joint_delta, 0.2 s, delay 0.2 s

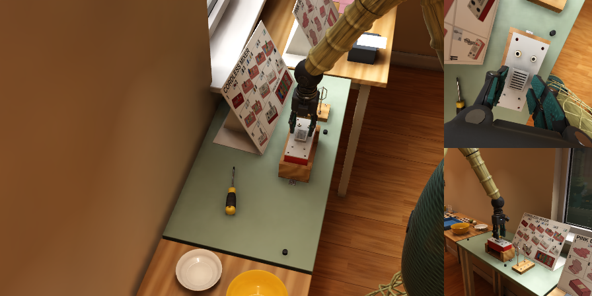R joints 152 5 -7 125 -4 -26 76, 592 -304 154, 1 -2 -100, -99 -16 -1, 47. Torso joints 626. Base. Camera 286 888 1393, 31 -60 -74, -91 -42 -4

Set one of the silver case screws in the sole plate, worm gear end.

R524572464440421423375496 B500500500
